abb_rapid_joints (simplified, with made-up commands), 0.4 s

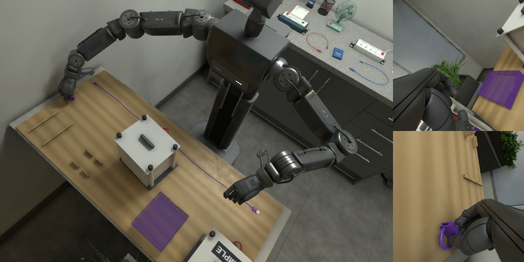R joints 71 61 -99 45 132 -31 -84, 582 -578 29, 19 -38 -91, 81 58 -7, 4, tips 13 33 103, 19 50 105, 5 50 105, -8 34 51, -18 33 46. L joints 37 73 -28 115 71 -48 7, 542 302 251, 34 -8 -94, -83 44 -34, 15, tips 14 -19 90, 14 -59 92, 6 -36 62, -8 -34 55, -18 -32 50. Torso joints 800. Base. Camera 845 261 1010, -47 -22 -85, -62 77 14
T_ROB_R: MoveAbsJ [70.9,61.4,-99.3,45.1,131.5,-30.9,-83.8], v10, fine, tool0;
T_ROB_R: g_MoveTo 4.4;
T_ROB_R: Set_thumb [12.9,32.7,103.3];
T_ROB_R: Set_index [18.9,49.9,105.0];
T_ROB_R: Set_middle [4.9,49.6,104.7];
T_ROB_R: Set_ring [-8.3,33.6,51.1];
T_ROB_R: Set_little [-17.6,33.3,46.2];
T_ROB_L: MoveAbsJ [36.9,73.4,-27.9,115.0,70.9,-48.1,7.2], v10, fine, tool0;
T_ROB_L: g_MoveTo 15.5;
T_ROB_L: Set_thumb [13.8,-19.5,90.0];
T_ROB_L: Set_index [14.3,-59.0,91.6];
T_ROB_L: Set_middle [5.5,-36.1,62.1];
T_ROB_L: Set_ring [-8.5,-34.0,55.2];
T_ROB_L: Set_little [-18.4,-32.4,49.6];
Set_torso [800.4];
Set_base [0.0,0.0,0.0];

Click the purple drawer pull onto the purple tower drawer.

T_ROB_R: MoveAbsJ [71.8,62.0,-100.0,46.4,130.6,-30.6,-82.5], v20, fine, tool0;
T_ROB_R: g_MoveTo 0.0;
T_ROB_R: Set_thumb [13.8,42.5,99.7];
T_ROB_R: Set_index [18.3,42.8,102.4];
T_ROB_R: Set_middle [5.1,44.2,101.9];
T_ROB_R: Set_ring [-8.3,34.5,48.2];
T_ROB_R: Set_little [-17.7,33.3,43.9];
T_ROB_L: g_MoveTo 15.7;
T_ROB_L: Set_thumb [13.8,-19.4,89.9];
T_ROB_L: Set_index [14.3,-59.7,91.4];
T_ROB_L: Set_middle [5.5,-36.3,61.7];
T_ROB_L: Set_ring [-8.5,-34.0,55.4];
T_ROB_L: Set_little [-18.1,-32.4,49.6];
